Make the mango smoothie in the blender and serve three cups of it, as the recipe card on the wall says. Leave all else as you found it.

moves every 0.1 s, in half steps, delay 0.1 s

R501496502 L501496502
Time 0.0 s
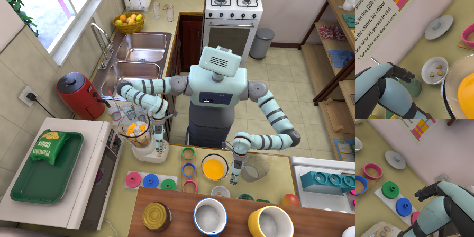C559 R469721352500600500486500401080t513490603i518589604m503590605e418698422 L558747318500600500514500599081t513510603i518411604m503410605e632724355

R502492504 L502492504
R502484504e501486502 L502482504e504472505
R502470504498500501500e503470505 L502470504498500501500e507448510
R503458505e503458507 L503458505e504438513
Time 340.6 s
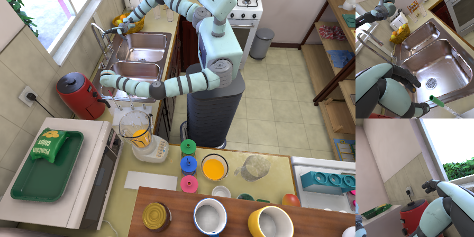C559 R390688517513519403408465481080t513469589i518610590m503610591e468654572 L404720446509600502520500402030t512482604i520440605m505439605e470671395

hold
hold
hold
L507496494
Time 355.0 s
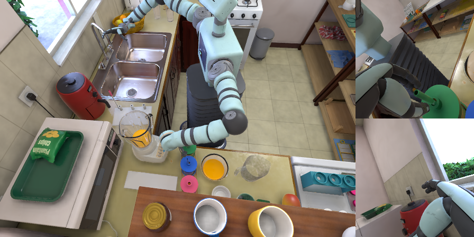C559 R390688517513519403408465481080t513469589i518610590m503610591e468654572 L502727355508600500440505420030t512481605i520439606m505439605e545652338

L489444519502514510500
L480452533503522517500
L469464547504534524500
L460474561505544531500
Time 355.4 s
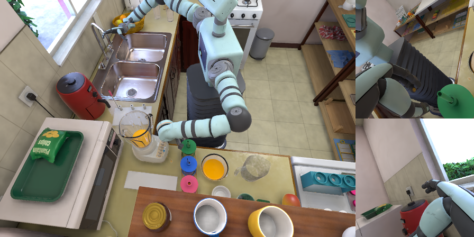C559 R390688517513519403408465481080t513469589i518610590m503610591e468654572 L498716360498600501430500428030t512481605i520439606m505439605e548648339

L453482566506550534500
L449484566508554535500e458502500
L444488566506554534500e448500502
L441490567504554533500
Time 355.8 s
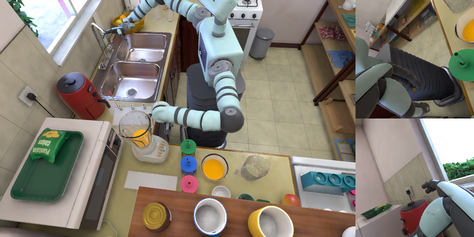C559 R390688517513519403408465481080t513469589i518610590m503610591e468654572 L486713374475596511410481460030t512481605i520439606m505439605e542649339

L439494564502556532500
L437496563501558531500
L432498563501558531500
L431500562500558529500
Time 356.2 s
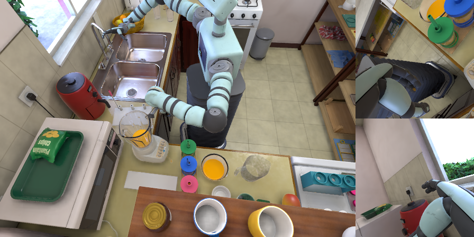C559 R390688517513519403408465481080t513469589i518610590m503610591e468654572 L471712389461588526409459501030t512481605i520439606m505439605e527651340

L428502559498558528500
L427504556496558527500
L427504556494558526500
L426506553492560525500
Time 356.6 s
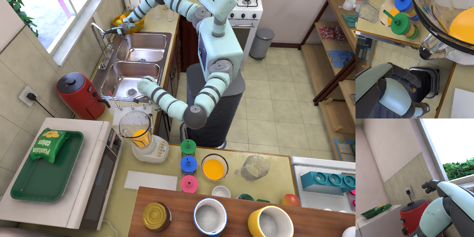C559 R390688517513519403408465481080t513469589i518610590m503610591e468654572 L454713403460581543428443541030t512481605i520439606m505439605e510653346

L426506549491560524500
L427506547489560523500
L425508546487558523500
L426508544485558522500
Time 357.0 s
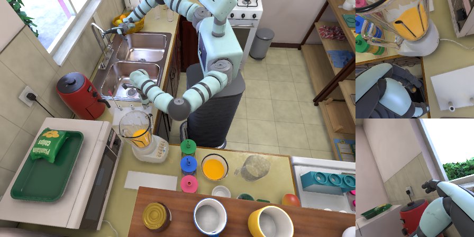C559 R390688517513519403408465481080t513469589i518610590m503610591e468654572 L437714415470579554465438571030t512481605i520439606m505439605e495654355

L424506544483560521500
L423506541482560520500
L423506541482558520500
L422506538480558519500
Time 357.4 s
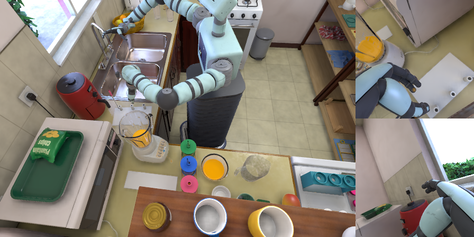C559 R390688517513519403408465481080t513469589i518610590m503610591e468654572 L420717426484582554511447584030t512481605i520439606m505439605e483654368

L423506536477558520500
L425506533475556519500
L425504531474556518500
L426504529474556518500
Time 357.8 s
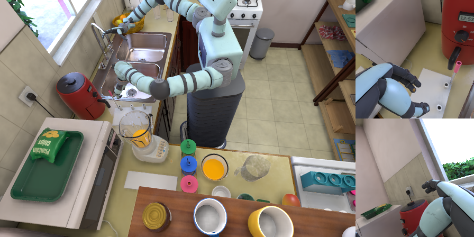C559 R390688517513519403408465481080t513469589i518610590m503610591e468654572 L403718434495590544554466577030t512481605i520439606m505439605e475656383

L428502526471554519500
L432500523469552519500
L440498520473546516500
L448500515475540515500
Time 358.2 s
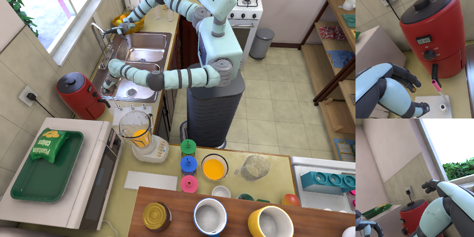C559 R390688518513519403408465481080t513469589i518610590m503610591e468654572 L387719441498597524584489552030t512481605i520439606m505439605e470659398

L465500508483528512500
L481498502490516506500
L493498497496508505500
hold
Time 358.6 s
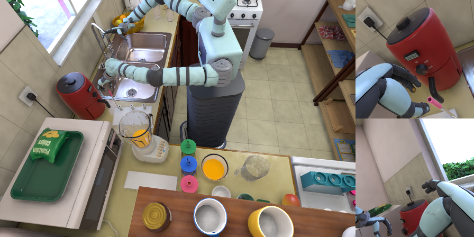C559 R390688518513519403408465481080t513469589i518610590m503610591e468654572 L380720443496599513593499536030t512481605i520439606m505439605e468663407

hold
hold
hold
hold
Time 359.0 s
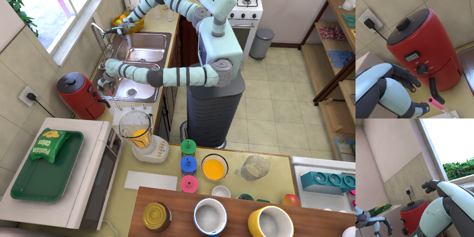C559 R390688517513519403408465481080t513469589i518610590m503610591e468654572 L380720443495599513594500535030t512481605i520439606m505439605e468663407

hold
L504496495
hold
hold
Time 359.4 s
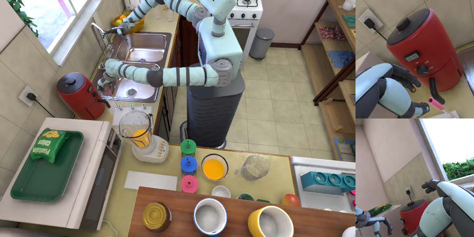C559 R390688518513519403408465481080t513469589i518610590m503610591e468654572 L380720443495599513593500535030t512481605i520439606m505439605e468663407

hold
L505506498
L505514498
L506526501
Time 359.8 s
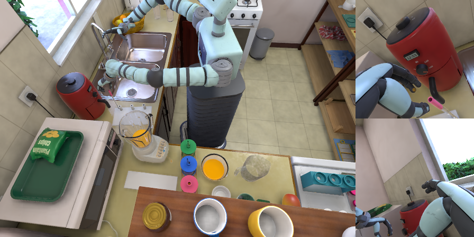C559 R390688518513519403408465481080t513469589i518610590m503610591e468654572 L380721442495599513593500535030t512481605i520439606m505439605e468664407

L506534501
L504536502
L502534501
L504532502500500500500
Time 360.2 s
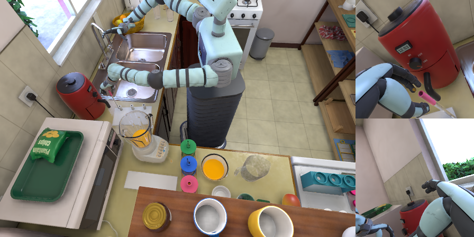C559 R390688517513519403408465481080t513469589i518610590m503610591e468654572 L380729443495599513593500535030t512481605i520439606m505439605e468668408

L504528502
L504520502
L504512500
hold
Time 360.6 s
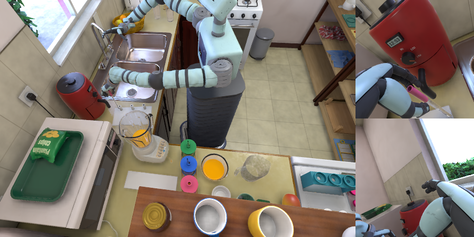C559 R390688518513519403408465481080t513469589i518610590m503610591e468654572 L380735444495599513593500536030t512481605i520439606m505439605e468673411

hold
hold
hold
hold
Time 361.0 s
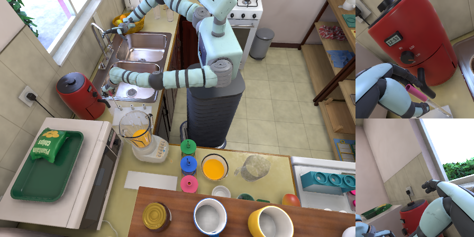C559 R390688517513519403408465481080t513469589i518610590m503610591e468654572 L380736444495599513593500536030t512481605i520439606m505439605e468673412

hold
hold
Lt501494500i500506500m500504500
hold
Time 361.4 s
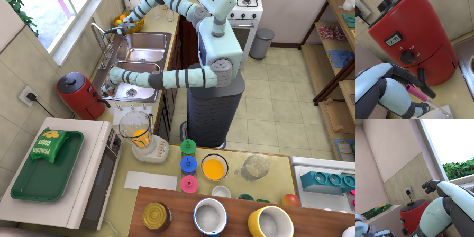C559 R390688518513519403408465481080t513469589i518610590m503610591e468654572 L380736444495599513593500536030t512481605i520439606m505439605e468673412

Li500506500m500504501
Lt500495500i500507500m500504501
Lt500496500i500506500m500505500
Lt500496500i500507500m500506500
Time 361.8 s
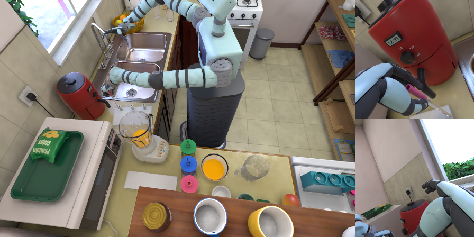C559 R390688518513519403408465481080t513469589i518610590m503610591e468654572 L380736444495599513593500536018t513475605i520446606m505444606e468673412

Lt500495500i500507500m500506500
Li500507500m500506500
Lt500495500i500506499m500506499
Lt500501500i499502499m500506500
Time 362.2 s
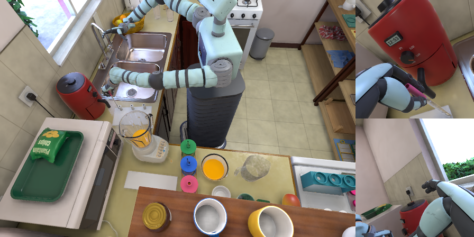C559 R390688518513519403408465481080t513469589i518610590m503610591e468654572 L380736444495599513593500536006t513471605i521454607m505452606e468673412

Lm500506500
Lt501494498i499505499m500501499
Lt501488496i499507498m500501498
Lt501487496
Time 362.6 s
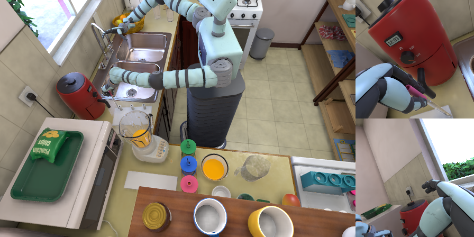C559 R390688518513519403408465481080t513469589i518610590m503610591e468654572 L380736444495599513593500536004t513472605i520455606m505455606e468673412

Lt501490497m500502498
Lt502490497i499503499m500504498
Li499500500
Li500499500
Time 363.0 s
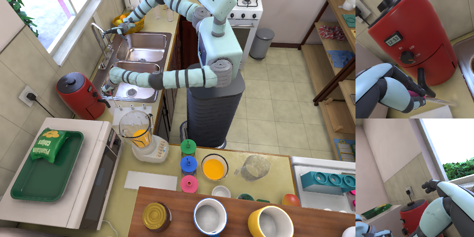C559 R390688518513519403408465481080t513469589i518610590m503610591e468654572 L380736444495599513593500536001t511470604i520460605m506453605e468673412

hold
Lt503491498i500501500m499504498
Lt504491498
hold
